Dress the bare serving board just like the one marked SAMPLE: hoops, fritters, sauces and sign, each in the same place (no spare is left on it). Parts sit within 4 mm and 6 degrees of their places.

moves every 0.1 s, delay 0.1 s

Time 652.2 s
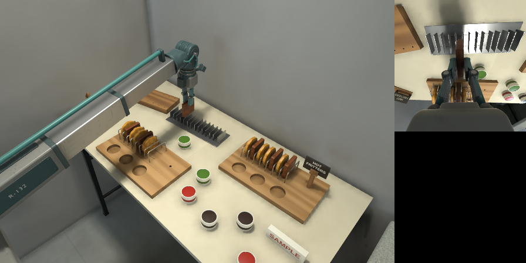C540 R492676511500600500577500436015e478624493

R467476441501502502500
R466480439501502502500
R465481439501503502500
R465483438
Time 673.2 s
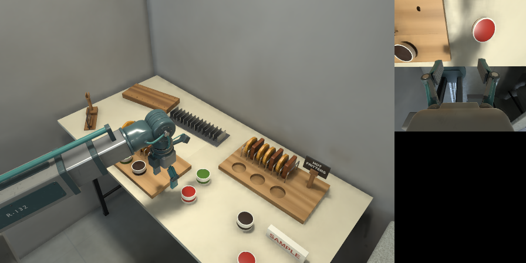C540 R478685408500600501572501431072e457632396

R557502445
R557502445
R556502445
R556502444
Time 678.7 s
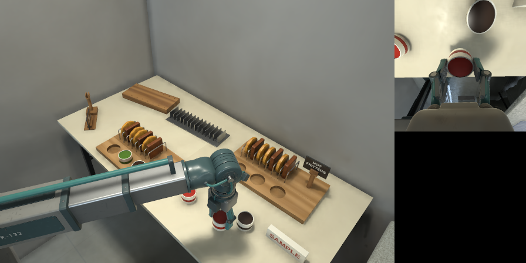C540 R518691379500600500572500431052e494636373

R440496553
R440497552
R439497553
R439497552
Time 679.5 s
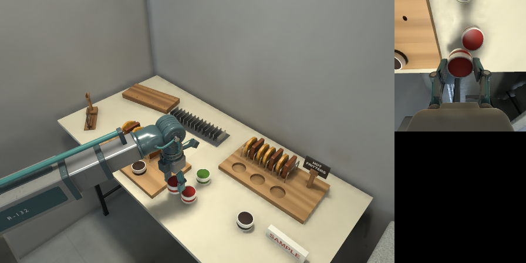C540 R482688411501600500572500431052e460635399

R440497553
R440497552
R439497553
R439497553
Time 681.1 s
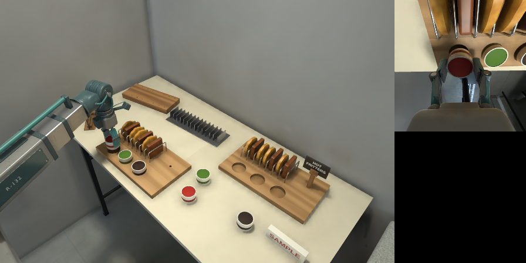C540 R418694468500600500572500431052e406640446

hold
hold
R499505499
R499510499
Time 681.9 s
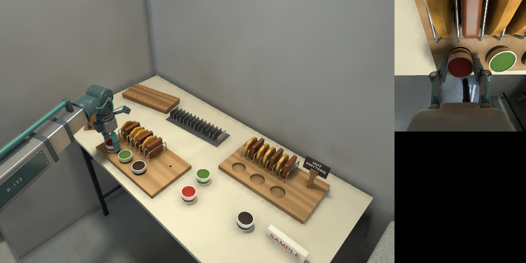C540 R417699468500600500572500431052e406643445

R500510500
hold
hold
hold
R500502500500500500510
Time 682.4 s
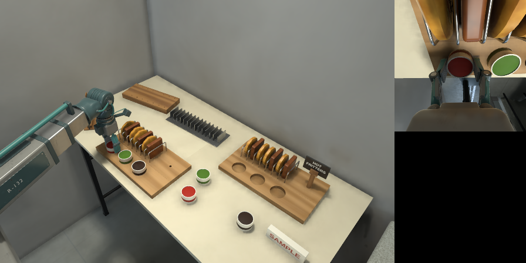C540 R417702468500600500572500431052e406646445

hold
hold
R500500500
hold
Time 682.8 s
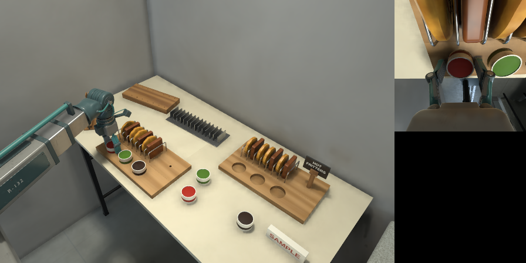C540 R417702468500600500572500431062e406646445

hold
R500493500
R500480500
R499465501
R498452503500499500500
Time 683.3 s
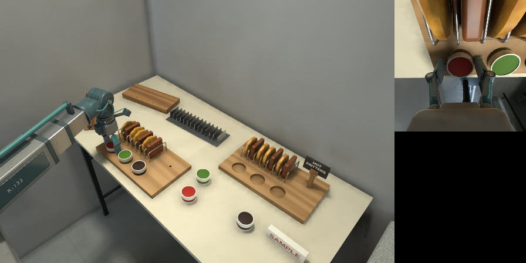C540 R417700468500600500572500431062e406645445

R492450513500495500470
R483456528499489500500
R474466543499483500500
R467476553499478500500
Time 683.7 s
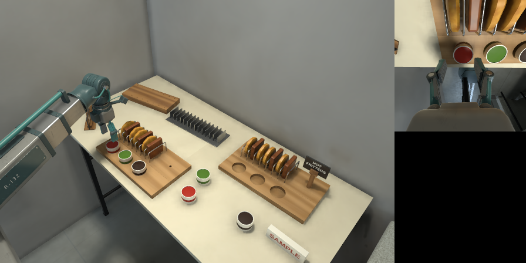C540 R415686471500600500575500434054e404633448

R464482558500477500500
R463485560500476500500
R463486561500476501500
R463487561500475501500
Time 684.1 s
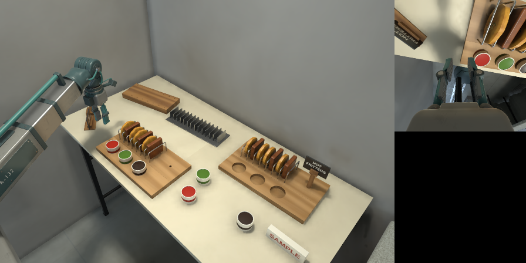C540 R405679487501600500588499452032e397627464

R463487561500476501500
R462487561501476500500
R462487561501476500500
R462487561501476500500
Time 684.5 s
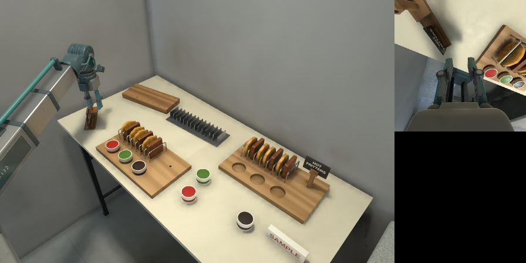C540 R394675506500600499597500476032e388623483

R462490561500476500500
R463495561500476500500
R467504554500478501500
R475513541500483501500
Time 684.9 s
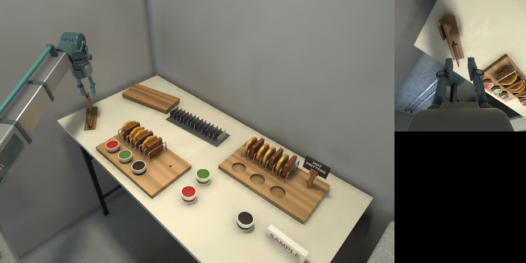C540 R383672525501600500600499502032e378620501

R484516526
R491513513501495500500
hold
R499503502501499500500
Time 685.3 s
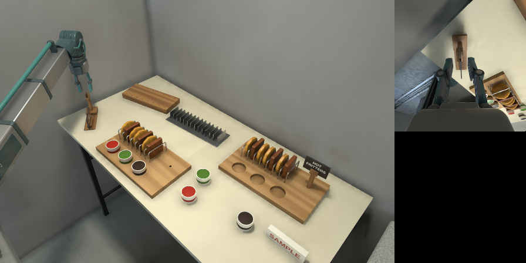C540 R376676535500600499599500516032e373623511

hold
hold
hold
R501508499
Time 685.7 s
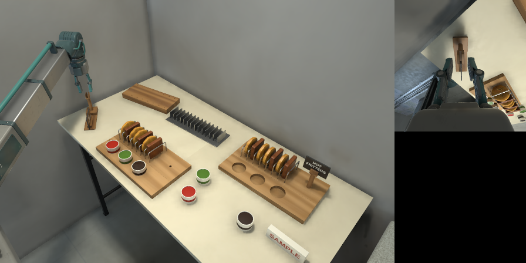C540 R376677536500600500599500517032e373624511

R501516499
R501522499
R501522499
R500516500
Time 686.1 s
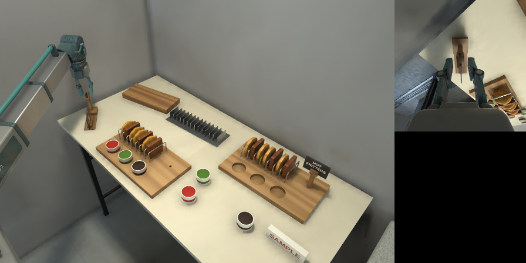C540 R376681536500600500599500517032e373627511

R500510500
hold
hold
R500501500
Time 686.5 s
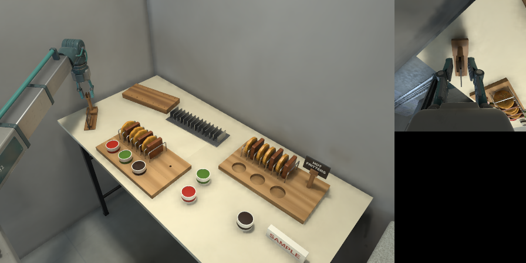C540 R376684536500600500599500517032e373630511

R500501500500501500477
hold
hold
hold
hold
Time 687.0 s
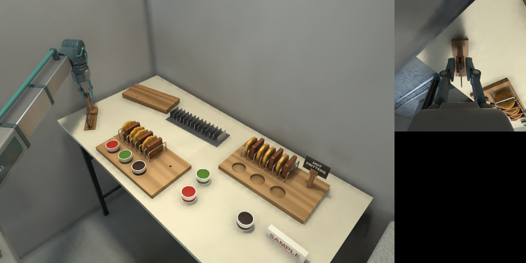C540 R376685536500600500599500516016e373631511

hold
R500493500
R500483500
R504469497500499500500
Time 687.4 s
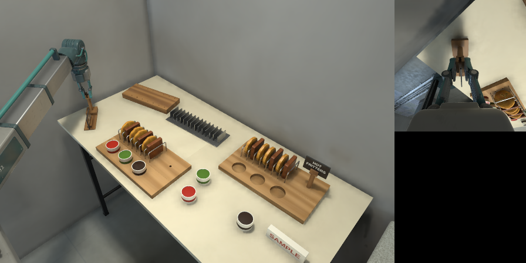C540 R376684536500600500599500516015e373630511

R510457491500498500500
R520452482500496500500
R531453471500494500500
R541461462500492500500
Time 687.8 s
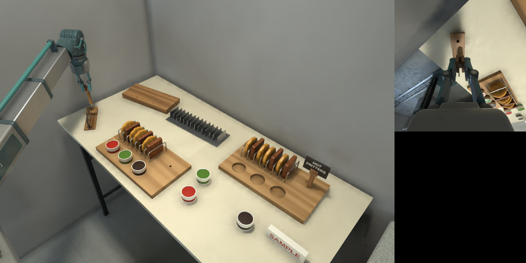C540 R380672533500600500598500519015e375621509

R549470456499491500500
R553478452499490500500
R555484451499490500500
R556487450500490500500
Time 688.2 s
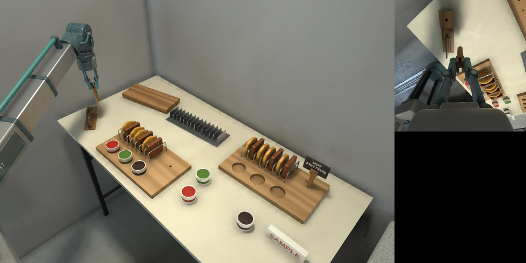C540 R394662520500600500596500528015e387612498

R556490449500490500500
R556493449500490499500
R556495449500490499500
R556496449500490499500
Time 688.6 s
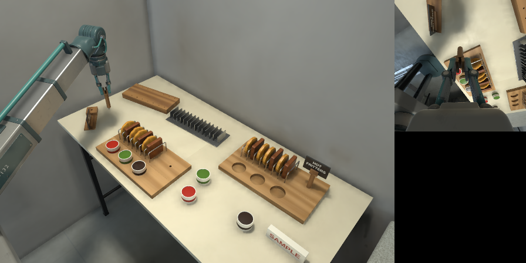C540 R411659504499600500593500538015e402609483

R556498449499490500500
R556499449499490500500
R556499449499490500500
R556499449500490499500
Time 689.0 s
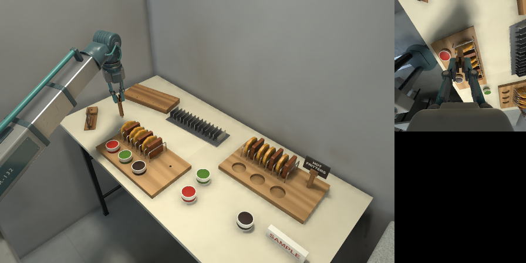C540 R428658488499600500588501548015e416609469

R556499449500490499500
R556500449500489499500
R556500449500489500500
R556502449500490500500
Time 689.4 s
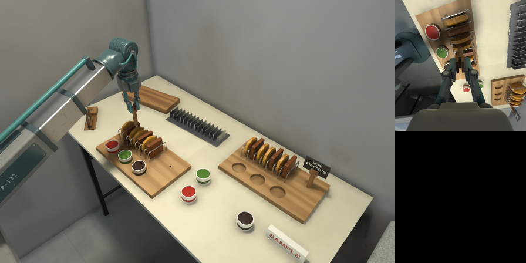C540 R445658473500600500582500557015e430609455

R556504449500490500500
R556510450499490499500
R554517451499490499500
R550528455499491499500
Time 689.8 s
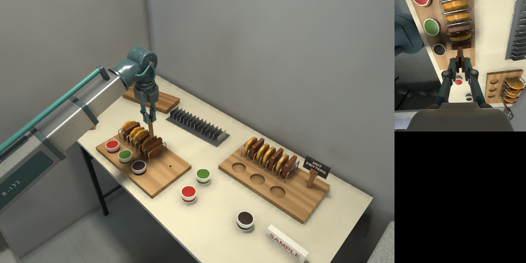C540 R462660457499600500575500566015e444610441

R543541461500492499500
R533548470500494500500
R521547481
R511537489
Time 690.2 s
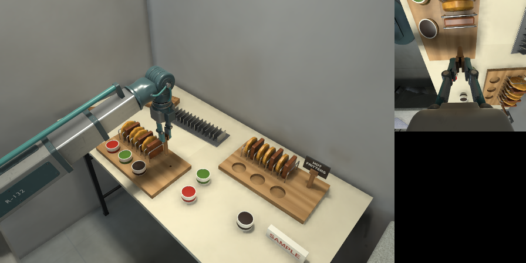C540 R475672446499600500570500572015e456619430

R504523495
R502511498500500499500
hold
hold
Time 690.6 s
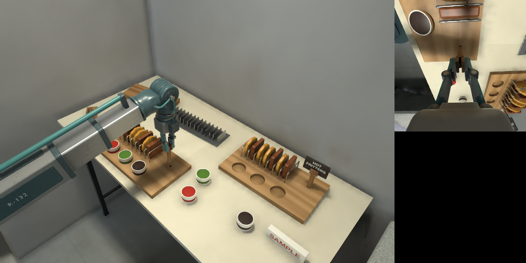C540 R477679444500600500569500572015e458626428

hold
R500504500
R500507499
R501510499
R501510499
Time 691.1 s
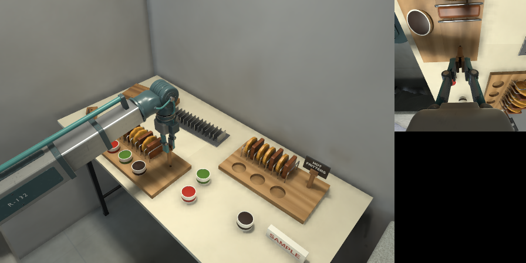C540 R477680444500600500569500572015e458627428

R501511500
R500512500
hold
hold
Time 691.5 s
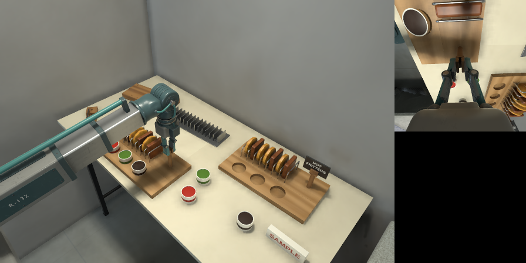C540 R477684444500600500569500572015e458630428

hold
hold
R500501500500500500512
hold
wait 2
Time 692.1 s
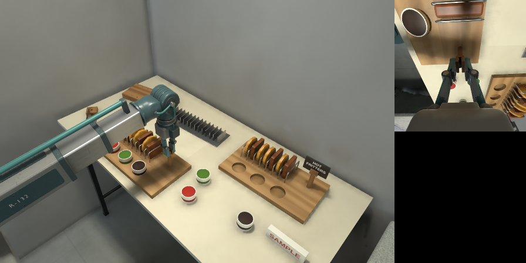C540 R477685444500600500569500572016e458631428

hold
hold
R500492500
R500478500
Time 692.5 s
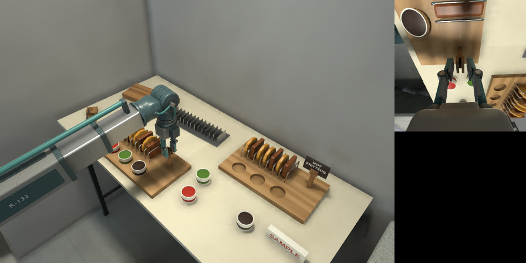C540 R477685444500600500569500572028e458631428

R497463502
R492451506500501500500
R481451514500504500497
R466461525500507500500
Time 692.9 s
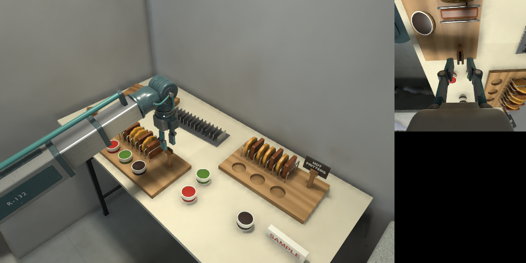C540 R476674444500600500570500572028e458624428

R452475534500509500500
R443488541500510500500
R438497543500511501500
R437503544500512501500
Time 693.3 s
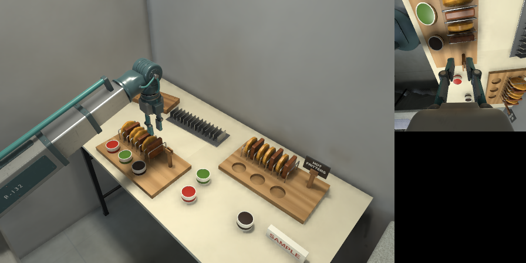C540 R462666454501600500576499565025e447616435

R437505544500512501500
R438507544500512500500
R438507544500512500500
R438508544500512500500
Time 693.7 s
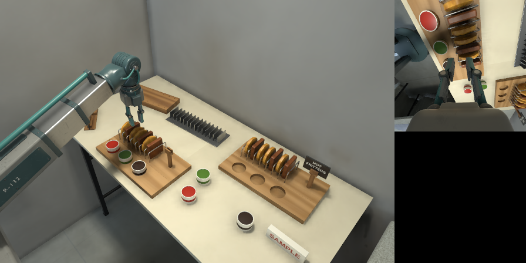C540 R443667468501600500583500555025e431616447

R437508544501512501500
R437508544501511501500
R437509544501511501500
R438509544500511500500
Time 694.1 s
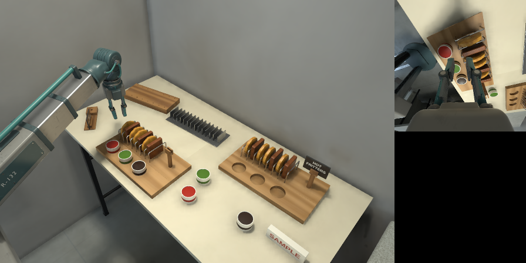C540 R424670481500600500590500544025e415619458

R438511544500512500500
R438513544500512500500
R439515544500512501500
R439518543501511501500
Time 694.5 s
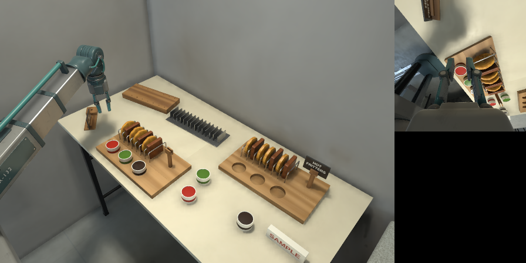C540 R406673495501600500594499533025e399621471

R441522542501511501500
R442528541501511501500
R450532535500509500500
R463534526500507500500
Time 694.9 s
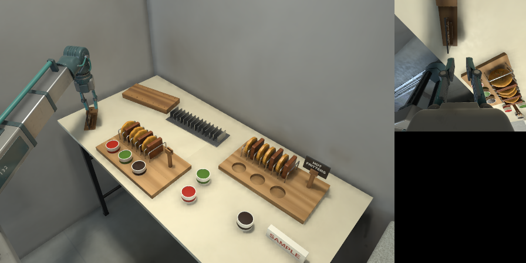C540 R388680508500600500598500521025e384626483

R477529516
R489519508
hold
hold
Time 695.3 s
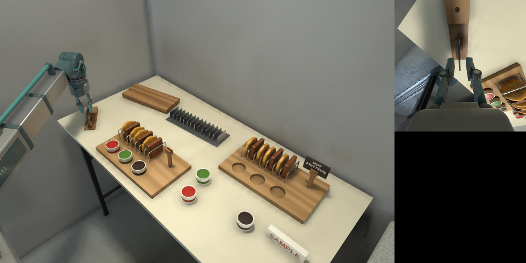C540 R380689513501600500599499517025e376634489

hold
hold
R500509499
R499517499
R499523499
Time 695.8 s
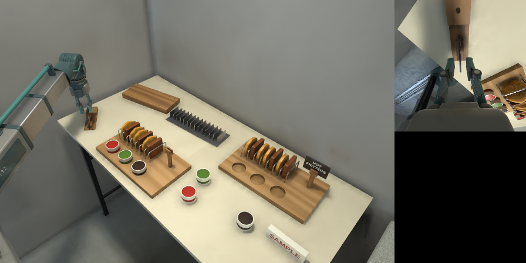C540 R380690514500600500599500517025e376635489

R499523500
R500518500
R500512500
hold
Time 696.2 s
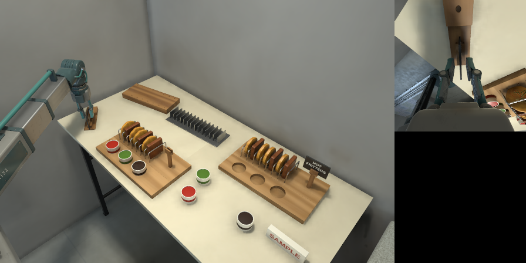C540 R380696513500600500599500517025e376641489

hold
hold
R500500500500500500476
hold
hold
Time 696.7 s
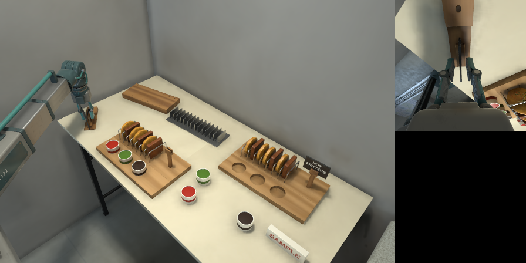C540 R380698513500600500599500517025e376642489

hold
hold
hold
hold
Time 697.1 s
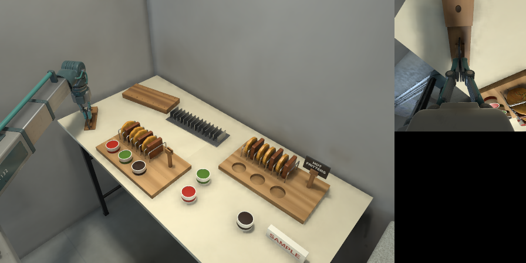C540 R380697513500600500599500517003e376642489

hold
R500498500
R500488500
R501476499
R508462494500499500500
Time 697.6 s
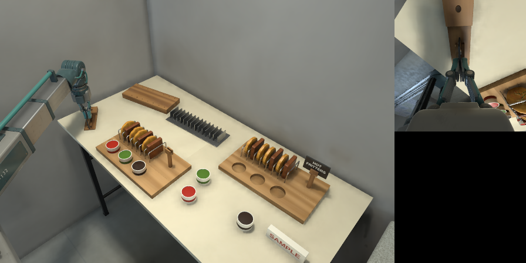C540 R380696513500600500599500517003e376642489

R518453487500497500500
R532452477500494500500
R544457469500491500500
R553466463500490500500
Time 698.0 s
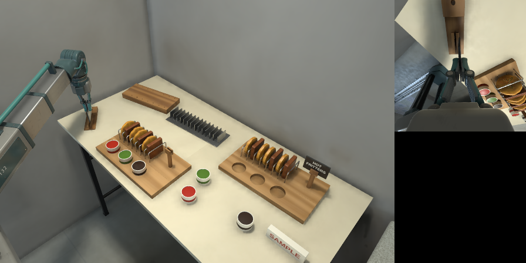C540 R386683509500600500598500520003e379631486

R558474459500489500500
R560479457500489500500
R562483456499488500500
R562486455499488500500
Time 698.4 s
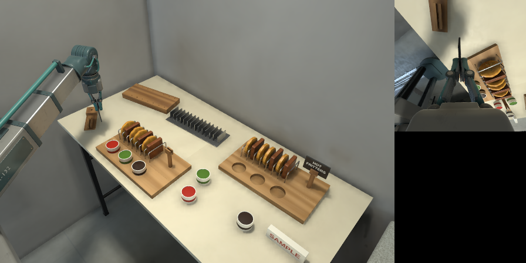C540 R403674497500600501595500531003e394623475

R563489455499488500500
R563491455500488499500
R563492455500488499500
R563493455500488499500
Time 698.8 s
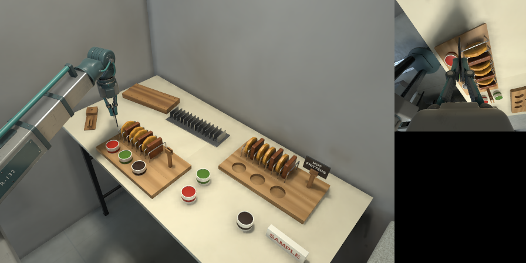C540 R422671483499600500590500543003e410620463

R563494455500489499500
R563494455500489500500
R563494455500488500500
R563495455499488500500
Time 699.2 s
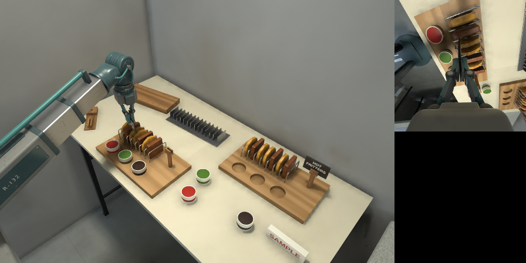C540 R441669470500600501584500554003e426618451

R564495455499488499500
R564496455499488499500
R563496455500488499500
R559498458500489499500
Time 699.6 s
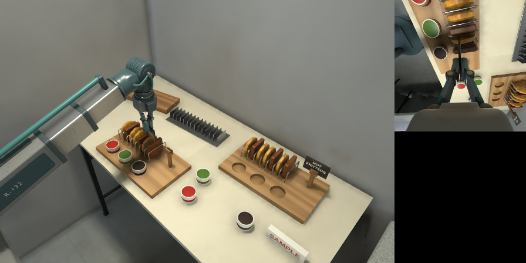C540 R460667456500600500577500564003e442617439

R553501462500490499500
R538506473
R523510484
R510510493499498500500
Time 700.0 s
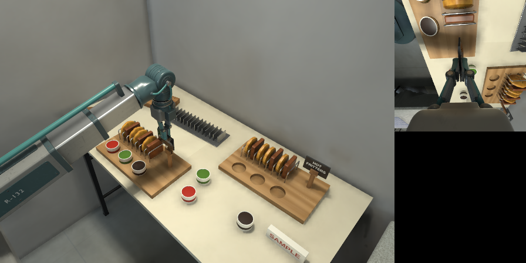C540 R476668445500600500570500571003e456616429

hold
hold
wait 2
R498500499
R497500498
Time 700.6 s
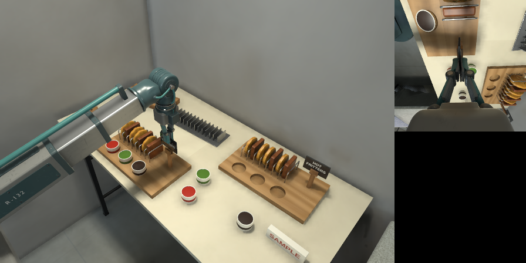C540 R477670444500600500569500572003e459619428

R498500499
R500499501
hold
hold
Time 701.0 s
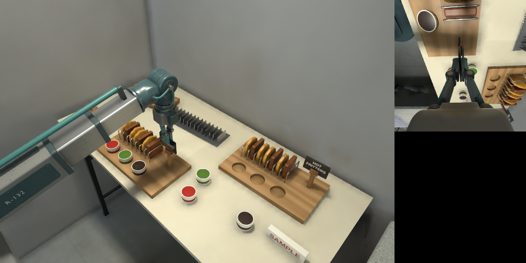C540 R477670443500600500569500572003e458619428

R501500500
hold
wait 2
R500502500
R500504500
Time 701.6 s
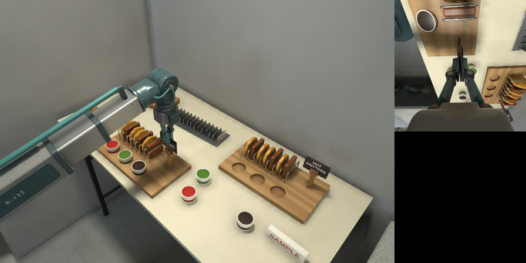C540 R477670444500600500569500572003e459619428

R500506500
R500506500
R500505500
hold
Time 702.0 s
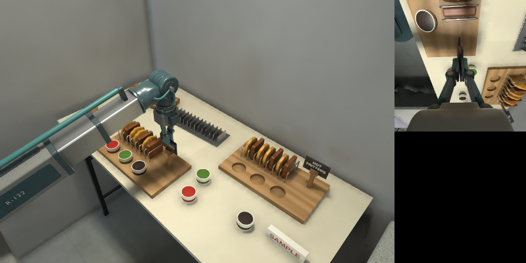C540 R477671444500600500569500572003e459620428

hold
hold
hold
R500506500
R500511500
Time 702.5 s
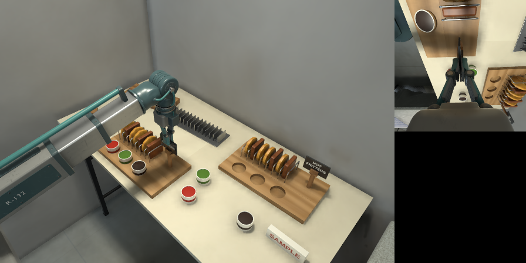C540 R477672444500600500569500572003e458620428

R500511500
hold
hold
hold
